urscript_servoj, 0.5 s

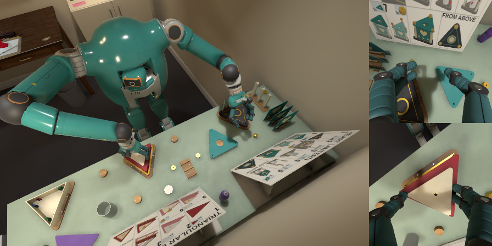R joints 116 57 -118 114 102 -54 10, 407 -168 70, -5 -1 -100, 51 86 -4, 88, tips 0 -55 145, 12 50 147, -12 49 146. L joints 38 50 -4 117 39 -97 126, 537 336 155, 58 5 -81, 9 -100 1, 56, tips 0 37 146, 12 -36 147, -12 -36 147. Torso joints 465. Base. Camera 831 -95 886, -49 22 -85, 48 88 -5
servoj([2.0303, 0.9951, -2.0616, 1.9833, 1.7721, -0.9455, 0.1789]) # right
rq_move(78) # right
set_thumb([0.000, -0.055, 0.145]) # right
set_index([0.012, 0.050, 0.147]) # right
set_middle([-0.012, 0.049, 0.146]) # right
servoj([0.6594, 0.8673, -0.0700, 2.0359, 0.6882, -1.6885, 2.1977]) # left
rq_move(142) # left
set_thumb([0.000, 0.037, 0.146]) # left
set_index([0.012, -0.036, 0.147]) # left
set_middle([-0.012, -0.036, 0.147]) # left
set_torso([0.465])
set_base([0.000, 0.000, 0.0000])

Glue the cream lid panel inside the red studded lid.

servoj([2.0298, 0.9924, -2.0618, 1.9807, 1.7740, -0.9474, 0.1790]) # right
rq_move(56) # right
set_thumb([0.000, -0.058, 0.145]) # right
set_index([0.012, 0.056, 0.147]) # right
set_middle([-0.012, 0.059, 0.146]) # right
rq_move(141) # left
set_base([0.000, 0.000, 0.0005])
